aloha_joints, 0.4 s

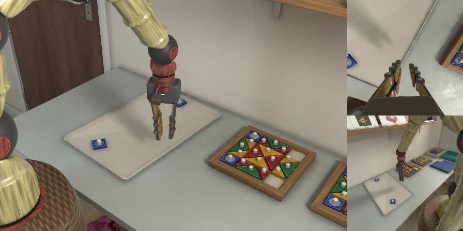R joints -7 10 34 100 -1 34 -34, 531 58 94, 1 -1 -100, 66 -75 2, 23. Torso joints 166. Base. Camera -62 -757 832, 51 66 -56, 80 -61 1
[-0.120, 0.173, 0.601, 1.754, -0.020, 0.599, -0.585, 0.18, 0.166, 0.000, 0.000, 0.000]

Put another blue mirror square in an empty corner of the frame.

[-0.340, 0.071, 0.645, 1.886, -0.003, 0.529, -0.244, 0.18, 0.166, 0.000, 0.000, 0.000]
